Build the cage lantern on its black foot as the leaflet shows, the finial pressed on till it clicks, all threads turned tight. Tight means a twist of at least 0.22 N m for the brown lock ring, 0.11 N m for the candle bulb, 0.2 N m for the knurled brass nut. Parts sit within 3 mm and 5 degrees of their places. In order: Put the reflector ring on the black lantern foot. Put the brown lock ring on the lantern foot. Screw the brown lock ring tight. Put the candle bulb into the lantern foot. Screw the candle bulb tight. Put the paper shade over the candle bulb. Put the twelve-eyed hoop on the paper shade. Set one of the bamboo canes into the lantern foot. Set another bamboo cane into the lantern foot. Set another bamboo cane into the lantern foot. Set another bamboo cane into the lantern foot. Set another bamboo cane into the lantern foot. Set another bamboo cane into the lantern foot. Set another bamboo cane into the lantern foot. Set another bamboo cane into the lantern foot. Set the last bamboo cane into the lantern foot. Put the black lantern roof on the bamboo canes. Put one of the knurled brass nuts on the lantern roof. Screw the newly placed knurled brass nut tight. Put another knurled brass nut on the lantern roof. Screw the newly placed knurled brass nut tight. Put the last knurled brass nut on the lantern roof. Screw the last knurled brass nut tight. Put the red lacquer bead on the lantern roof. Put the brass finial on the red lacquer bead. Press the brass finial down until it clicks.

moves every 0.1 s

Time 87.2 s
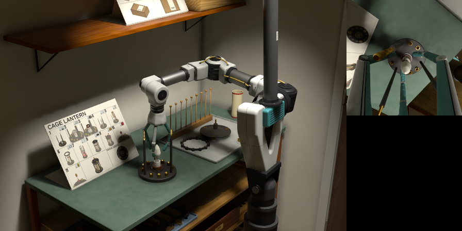C522 R481747749497599511579509440058t500466699i530517699m464515700e549667800

R496499498498522505500m512494497
R492499494497509506500m511496498
R495500488495485503500m508499499e503503503
R501500485495463498500m504504500e502507503
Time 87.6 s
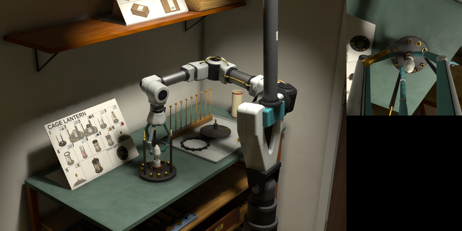C522 R480747748494599510564511424050t500466699i530517699m475508698e550668801

R508500488497447493500m496507501e501507502
R512500494500440490500m494508502e499506500
R511499504504439490500m494507501
R508498509506443492500m497503501
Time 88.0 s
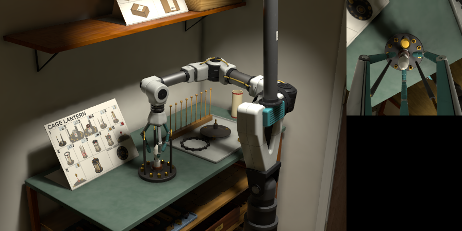C522 R483748746499600505598502479055t500466699i530517699m471517699e550669801

R504498509505460496500
R501498505503478498500m500499500
R500499502
hold
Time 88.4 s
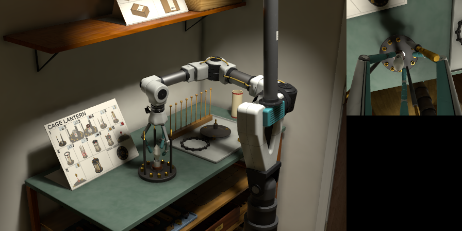C522 R484747748500600509599499514056t500466699i530517699m470517699e550668801

hold
hold
R494498500502499503500
R488498501502499506500
R489498500502507507500
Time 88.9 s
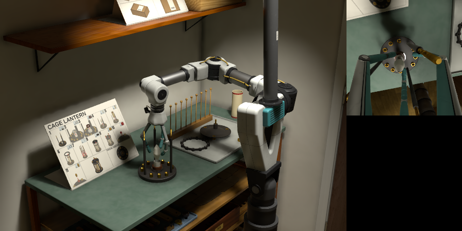C522 R482747749498599510599501515056t500466699i530517699m470517699e549667800

R494498499500517505500
R499498499499526504500m502496500
R500499498498530503500m502493500
R501499498498532503500m503491499
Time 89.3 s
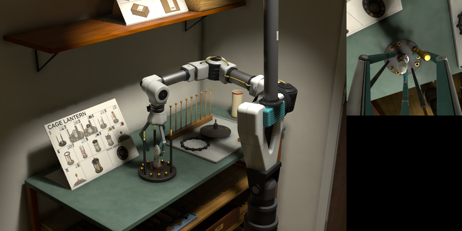C522 R481747749495599511600505497059t500466699i530517699m468524700e550667801

R501500498499532502500m503489499
R500499499499532502500m504487499
R500499500499532502500m505487498
R501499501500532503500m507487498
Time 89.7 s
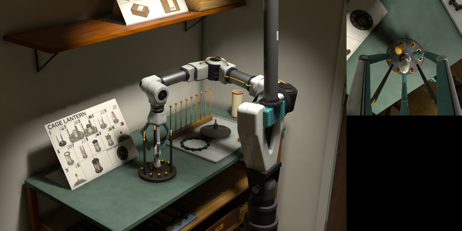C522 R481747748496599510593507463059t500466699i530517699m465521700e549668800

R502499502500533503500m509489498
R503499503500533503500m511491498
R502499502500531503500m512493497e502496501
R496499499498522504500m512495497
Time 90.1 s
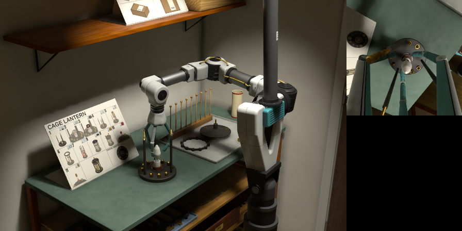C522 R482747749497599511570510429057t500466699i530517699m466513700e549667800

R492500494497509506500m512496497
R494500488495485503500m511498498
R500500485495462498500m506502500
R508500488497446493500m496506502
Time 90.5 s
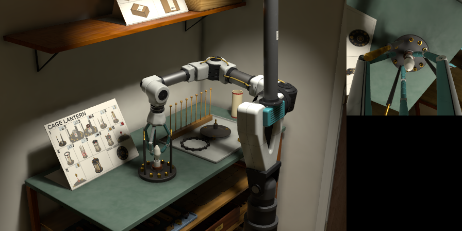C522 R479748746493600507575509434049t500466699i530517699m477509697e550668801

R513499494500440490500m494508502
R512498503504439491500m494507501
R507497510507443493500m497503501
R496497511507458499500m498500500
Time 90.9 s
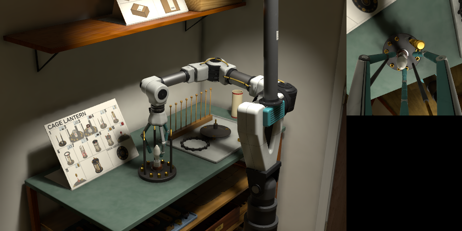C522 R483748746499600506600501495055t500466699i530517699m471518699e550669801

R489497508506477503500
R489498504503499505500
R494499500501515505500
R499499499499526504500m503496500
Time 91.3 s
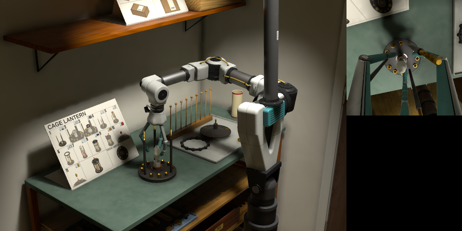C522 R481747749495599511599503512059t500466699i530517699m467522700e550668801

R501499498498530503500m504493500
R501499498498532502500m504491499
R501499498499532502500m505489499
R500499499499533502500m506488499
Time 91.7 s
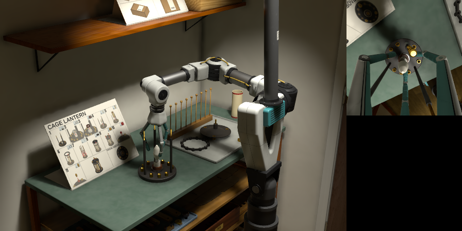C522 R481747749496599510597506476060t500466699i530517699m467524700e550668801

R500499500499533503500m506487498
R500499501499533503500m508486498
R501499502500533503500m509487498
R502499503500533503500m511489497
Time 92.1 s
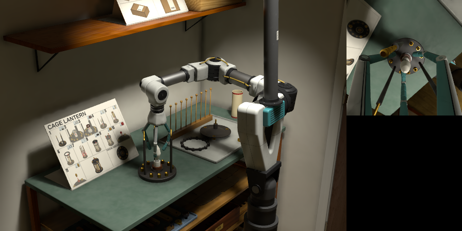C522 R481747748497599511582509444059t500466699i530517699m464516700e549668800

R501499502500531503500m513491497e501498501
R497499499498523505500m513494497
R492500494497510506500m513495498
R495500488495485502500m510498498
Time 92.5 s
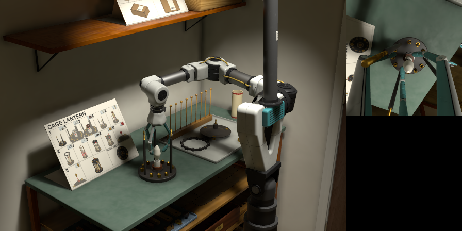C522 R480747749495599510563511423050t500466699i530517699m475508698e550668801

R501501485495462497500m504503500
R508500488497446493500m496508501
R512499494500440491500m494509502
R511498504504440491500m495508502
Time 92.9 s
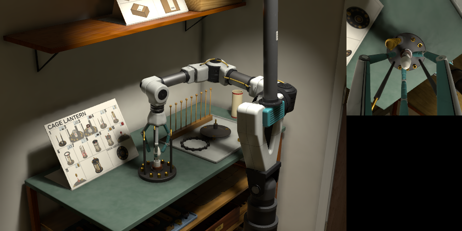C522 R481748745496600504589506455051t500466699i530517699m475513698e550670801

R506498510507444493500m496503501
R497498511507458498500
R489497508506476503500
R490497504503498505500
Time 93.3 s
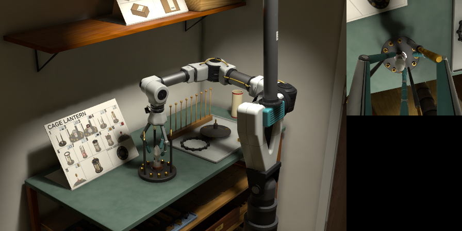C522 R482747749498600510599501514056t500466699i530517699m470518700e550669801

R494498500501515505500m500499500
R499499498499526504500m503496499
R500499498498531503500m503493499
R501499498498532503500m503490499e500499500
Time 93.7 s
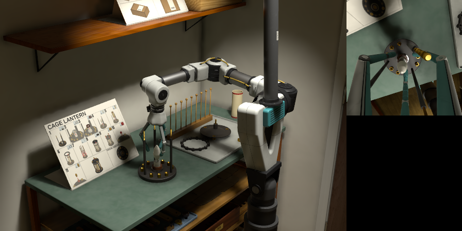C522 R481747749495599511600505498059t500466699i530517699m468524700e550669801

R500499499499533503500m504489499
R500499499499533503500m504487499
R500499500499533503500m506486498
R500499501499533503500m507486498
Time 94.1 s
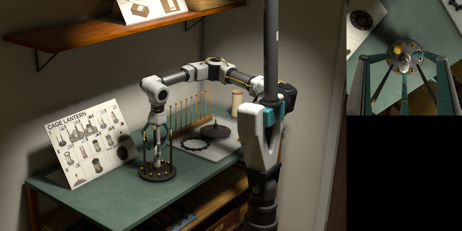C522 R481747748496599511593507463060t500466699i530517699m465522700e549668800

R501499502500532503500m510488498
R502499502500532503500m512490497
R502499502500531503500m513493497
R497499498498523504500m513494497
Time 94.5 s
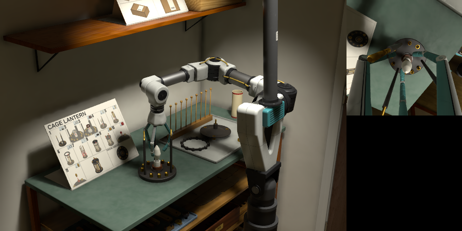C522 R481747749497599511574510433057t500466699i530517699m465512700e549668800

R492500494496510505500m512496498
R494501488495485502500m510499499
R500501485495462498500m504504500
R508500488497446493500m495507502
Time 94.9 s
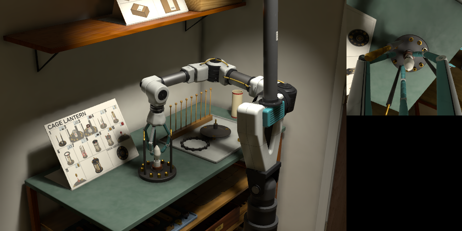C522 R479748746494600506575509434048t500466699i530517699m478509697e550670801

R513499494500440491500m493509502
R512498504504440491500m493507501
R508498510506444493500m497503500
R503498509506460495500m499500500
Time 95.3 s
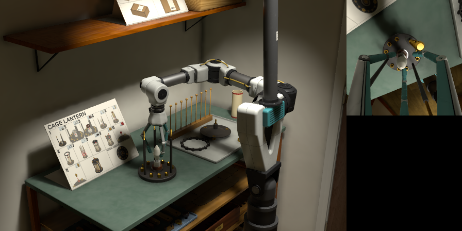C522 R483748746499600505599501487056t500466699i530517699m470518699e550671801

hold
R500499501502492499500
hold
hold
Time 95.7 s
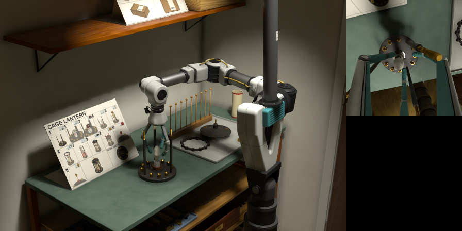C522 R484748748501600509599498514056t500466699i530517699m470517699e549670801

hold
R494498500501498504500
R488497501502498506500
R489497501501506507500e502495501
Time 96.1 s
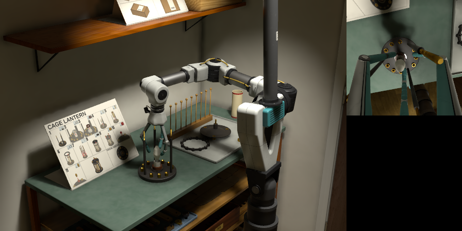C522 R481747749496599511599502516057t500466699i530517699m469519699e549670801

R494498500500517505500
R499499499499526504500
R500500498498531503500m502492500
R501500498498532502500m503490500
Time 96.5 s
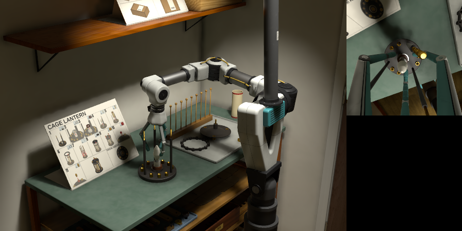C522 R481747749495599511599506489060t500466699i530517699m468525700e550668801

R500500498498532502500m504488499
R500500499499532503500m504487499
R500500500500532503500m506486498
R501499502500533503500m507486498
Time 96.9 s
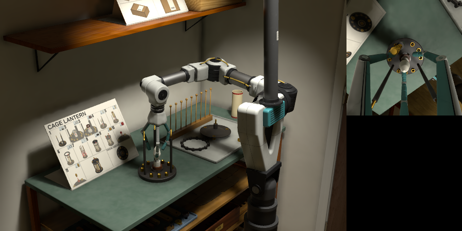C522 R481747748496599510591508459060t500466699i530517699m464520700e549669801

R501499503500533503500m510488498
R502499503500533503500m512491498
R502500502500530503500m513493498
R497500498499522504500m512495498
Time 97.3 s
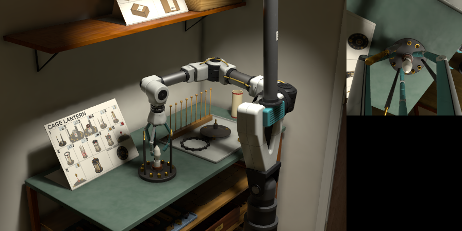C522 R481747749497599511567511427055t500466699i530517699m468510699e550669801

R492501494497509505500m511497498
R494501488495485502500m508500498
R500501484495462498500m502505500
R509500487497446493500m495508502
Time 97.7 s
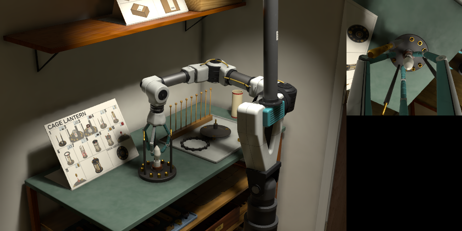C522 R480748746494600506575509434049t500466699i530517699m477509697e550671801

R513499494500440491500m493508502
R512498504504440491500
R506498510507443493500
R496497511507458498500
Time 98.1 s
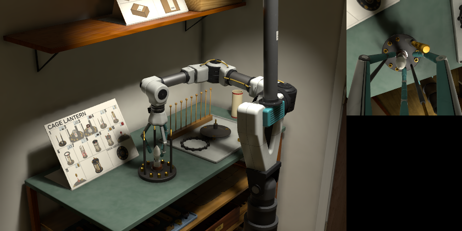C522 R483748747499600507600500502055t500466699i530517699m470517699e550671801

R489497508506476503500
R490497504503499505500
R495498500501515505500
R499499499499526504500m502496500e500499500
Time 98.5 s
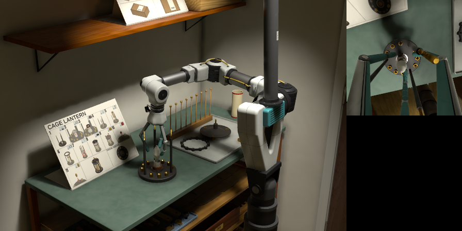C522 R481747749495599511600504506059t500466699i530517699m468523700e550670801

R500500498499530503500m503493499
R501500498498532503500m503491499
R500500498499533503500m503489499
R500500500499533503500m504488499
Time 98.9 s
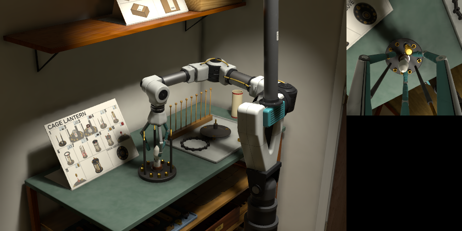C522 R481747748496599510596507472059t500466699i530517699m467523700e550670801

R500500501499533503500m505487499
R500500502500533503500m507487499
R501500503500533502500m509488498
R502500503500533502500m511490498
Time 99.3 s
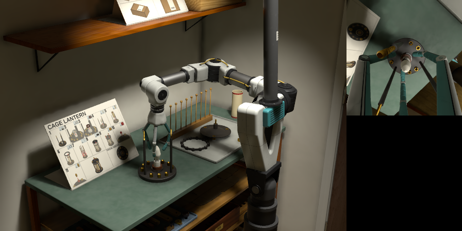C522 R481747749497599511579509440058t500466699i530517699m464514700e549670801

R502500502500531503500m512493498
R497500498499522505500m512495498
R492500494497509506500m511496498
R494500488495485502500m509499499
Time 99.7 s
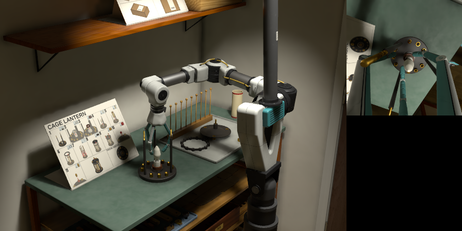C522 R480747749495599510564511424051t500466699i530517699m474508698e550670801

R500500485495463497500m502504500
R508500488497447493500m495508501
R513500494500440491500m493508501e500501500
R512499503504439491500m494505501
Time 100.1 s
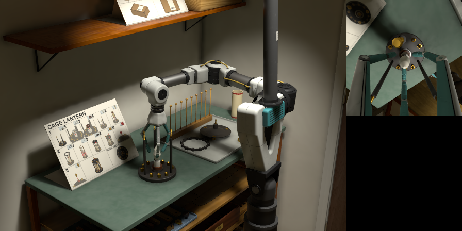C522 R482748745497600504592504462053t500466699i530517699m473515699e550672801

R506498510507443493500m498502501
R496497511507458499500
R489497508506476503500
R490497504503499505500
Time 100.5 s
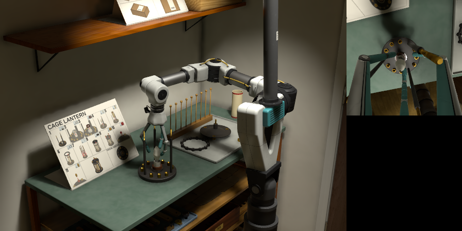C522 R482747749497599510599501514056t500466699i530517699m470518700e550670801

R495498500501516505500
R499499499499526504500m502496499
R500500498498530503500m502493499
R501500498498532503500m502491499
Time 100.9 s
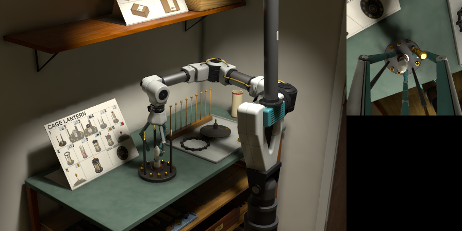C522 R481747749495599511600506493059t500466699i530517699m468524700e550670801

R500499498499532503500m503489499
R500499499499533503500m504487499
R500499500499533502500m505486499
R501500502499533502500m507487498
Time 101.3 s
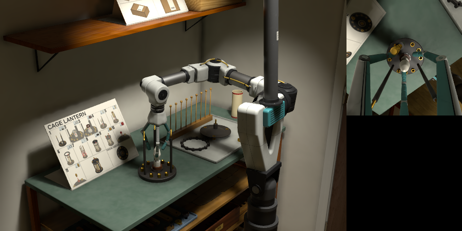C522 R481747748496599510589508455059t500466699i530517699m464518700e549670801

R501500502500533502500m510489498
R502500503501533503500m511491498
R501500502501531503500m513493498
R496500499499522505500
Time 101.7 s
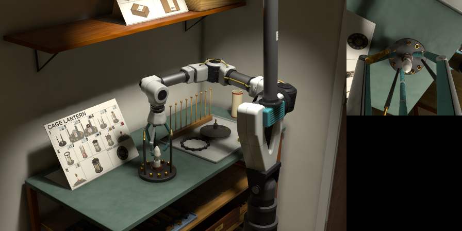C522 R481747749497599511570510430057t500466699i530517699m466512699e549670801

R492501494496509506500m512496498
R494501488495485503500m509499499
R501500484495463498500m502504500
R508500487497447493500m495507501
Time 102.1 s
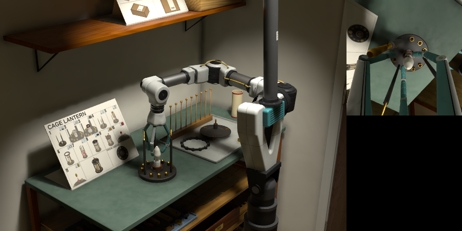C522 R480748746494600505580508440050t500466699i530517699m477511698e550672802

R513499494500440490500m493507502
R511499504504440490500
R507498510506443492500e499491498
R503498509506460495500e500491499
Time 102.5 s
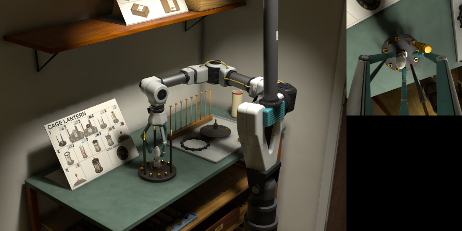C522 R484748747500600507600499502055t500466699i530517699m471517700e549672801

R501498505504478498500
hold
hold
hold
R501499499500500500500
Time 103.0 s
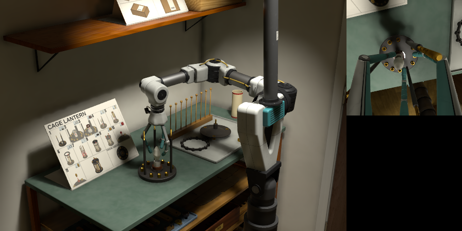C522 R484747748500600510599498514055t500466699i530517699m471517700e549670801

R500500496498497500500
R497501492495493500500
R496502489493489500500
R495503488493488500500
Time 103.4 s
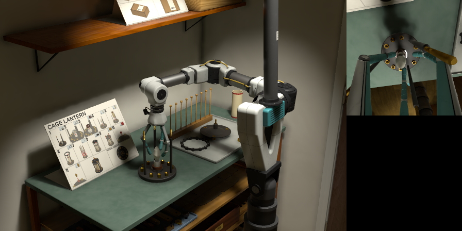C522 R483748746500600504597499522055t500466699i530517699m471517700e550672801

R496502489494490500500
R498501492496494500500
R499500495498497500500
hold
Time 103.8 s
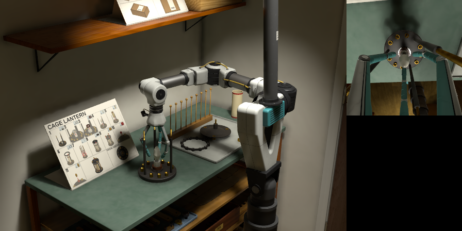C522 R482749743500600500596500529055t500466699i530517699m471517700e550674801

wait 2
Rt500504500i496498500m505498500
hold
Rt500504500i496498500m505497500
Rt500504500i496497500m505497500
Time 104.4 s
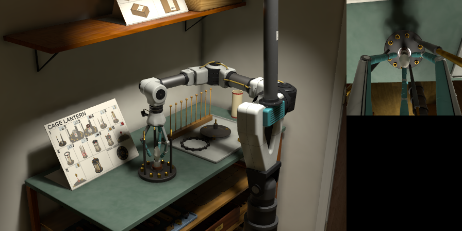C522 R482749743500600500596500529046t500470699i526515699m475514700e550674801

Rt500504500i496497500m505497500
Rt500504500i496498500m505497500
Rt500504500i496498500m505497500
Rt500504500i496498500m505497500
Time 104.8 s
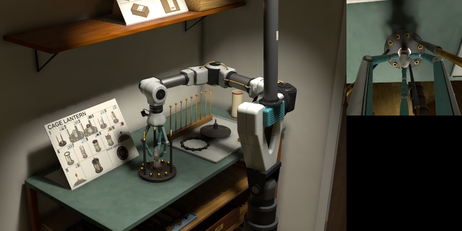C522 R482749743500600500596500529034t500475699i521512699m481511700e550674801

R500499499t500504500i496498500m500500499
Rt500504500i496498500m500500499
Rt500500501i500500499
Rt500504498i493495497m511494497
Rt500510496i486492495m518490494
Rt500511496i485491495m518490494
